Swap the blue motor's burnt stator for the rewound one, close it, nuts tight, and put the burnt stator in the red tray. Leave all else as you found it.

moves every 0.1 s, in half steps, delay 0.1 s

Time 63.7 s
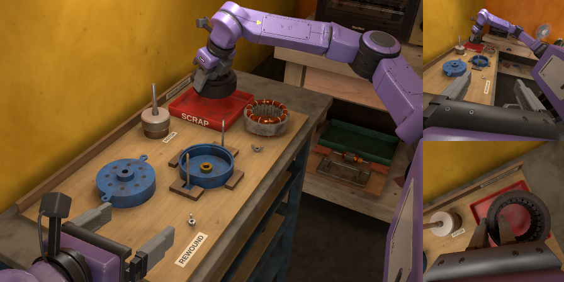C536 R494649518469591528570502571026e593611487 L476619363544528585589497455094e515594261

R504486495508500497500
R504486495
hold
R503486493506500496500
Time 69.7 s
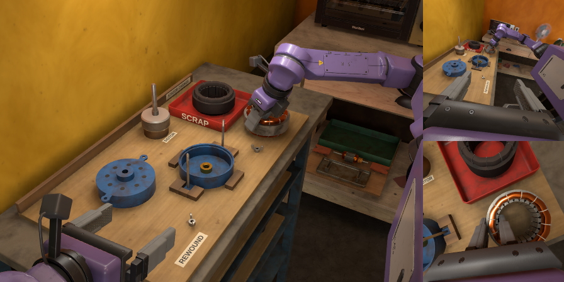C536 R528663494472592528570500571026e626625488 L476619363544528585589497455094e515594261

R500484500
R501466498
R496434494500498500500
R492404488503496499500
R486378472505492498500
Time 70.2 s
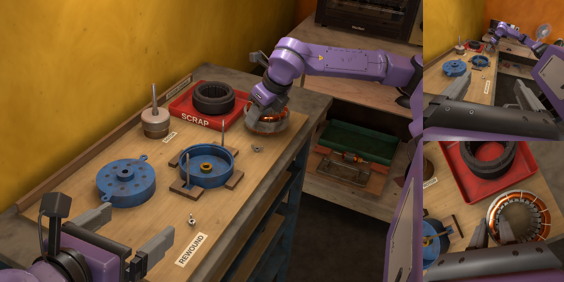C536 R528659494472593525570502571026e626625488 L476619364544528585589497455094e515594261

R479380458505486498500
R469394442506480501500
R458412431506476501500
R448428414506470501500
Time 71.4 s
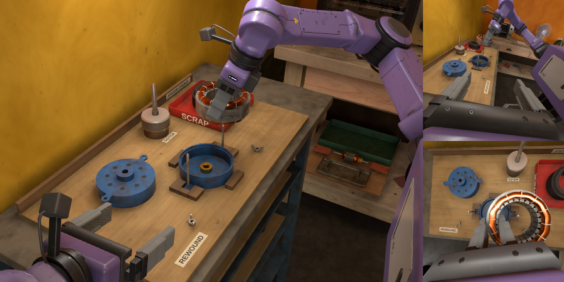C536 R501629453462592507525502597026e596602485 L476619363544528585589497455094e515594261

R471548446506482501500e462506492
R489576475e483522504
R499582493e496526509
R503568499e499522508
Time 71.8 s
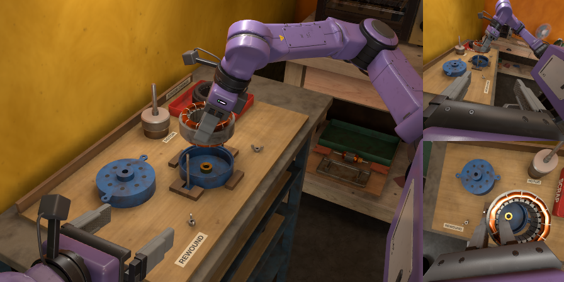C536 R496639443462592503515502599026e588603483 L475619363544528585589497455094e515594261

R503548497e500512504
R505522498506500501500e500502500
hold
R504492500
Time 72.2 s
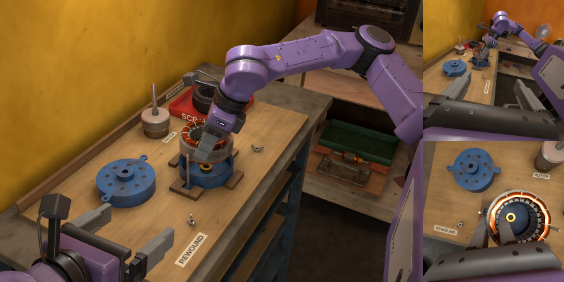C536 R495648443462592503515502599026e588607485 L475619363544528585589497455094e515594261

hold
hold
R503488499508500501500
hold
hold
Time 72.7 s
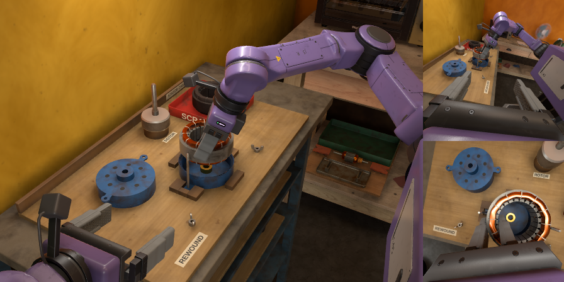C536 R495649443462592504515502599026e588607485 L475619363544528585589497455094e515594261

R505488498509500500500
hold
hold
hold
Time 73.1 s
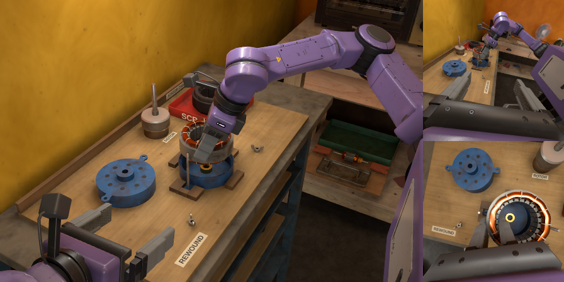C536 R495649443462592506515500599026e587606484 L476619363544528585589497455094e515594261

R503506499
R503522499
R503532499
R503528499
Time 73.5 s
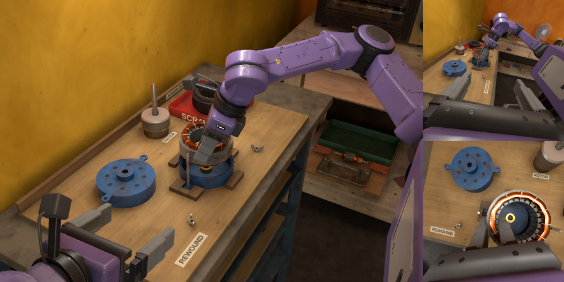C536 R495651443462592506515500599026e587607485 L476619363544528585589497455094e515594261

R505518498
R505514498
R505510498
R504508500
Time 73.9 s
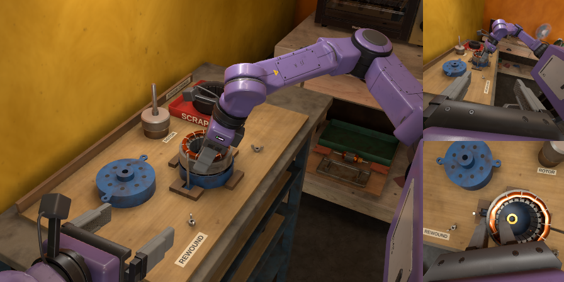C536 R495657443462592506515500599026e587609485 L475619363544528585589497455094e515594261

R504502500
hold
hold
hold
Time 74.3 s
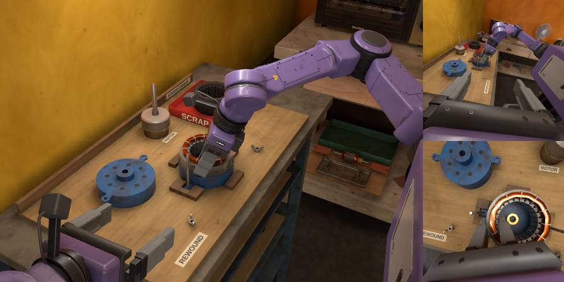C536 R495659443462592506515500599026e587610485 L476619363544528585589497455094e515594261

R501500498500498500516
hold
R503502499500500500500
hold
R502490501
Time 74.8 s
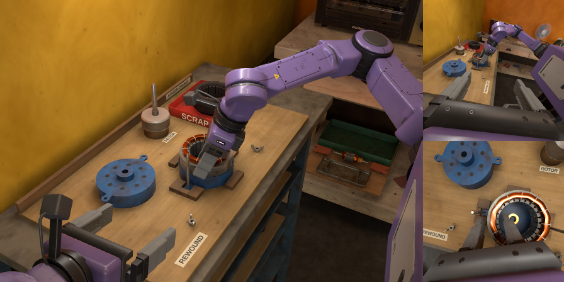C536 R495659443461592506514500599042e587610485 L476618363544528585589497455094e515594261

R500462500
R500426500
R498398504
R486398522500502500500
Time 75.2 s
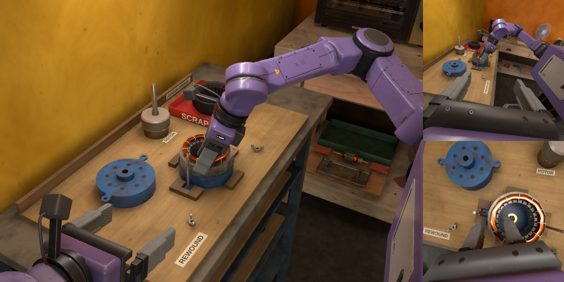C536 R495654443461592506515500599042e587608485 L476619363544528585589497455094e515594261

R466416553500506500500
R447440581499512502500
R435458603501514503500
R429468611500516504497
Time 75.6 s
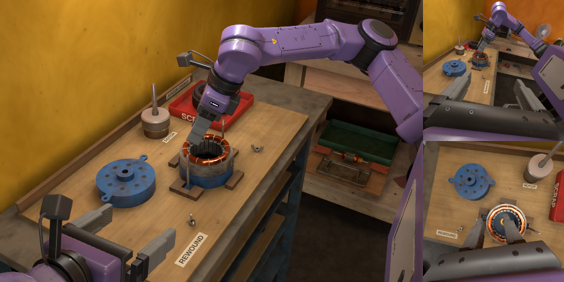C536 R491639450461592507517500598042e586603483 L476619363544528585589497455094e515594261

R428470615502516505500
R427472616502516505500
R426472618503516503500
R426474618503516503500
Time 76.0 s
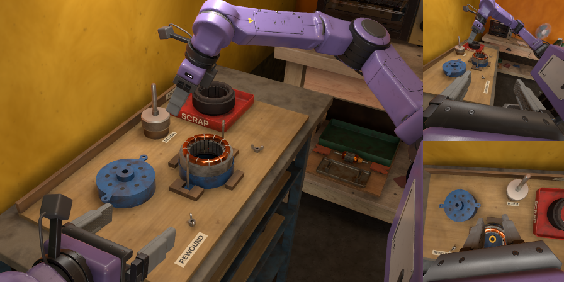C536 R479633469460591510526500597039e581601480 L476619363544528585589497455094e515594261

R427474616502516505500
R437490603502514505500
R453518578503510503500
R470544548503508503500
